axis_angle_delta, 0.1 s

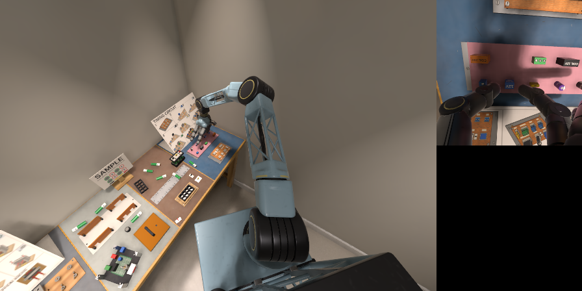R 870 65 55, -3 3 -100, -66 75 5, 31, tips 0 -28 176, 30 125 157, 0 26 178, -30 125 157. Base. Camera 14 183 925, 62 -17 -77, -26 -97 0

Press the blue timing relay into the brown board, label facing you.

position: 0.1 0.3 -0.9; rotation: -0.27 -0.96 0.00 0.5; gripper: 3.2; thumb: 0.0 0.0 0.0; index: 0.0 0.0 0.0; middle: 0.0 0.0 -0.1; ring: 0.0 0.0 0.0
base: 0.0 0.0 0.0
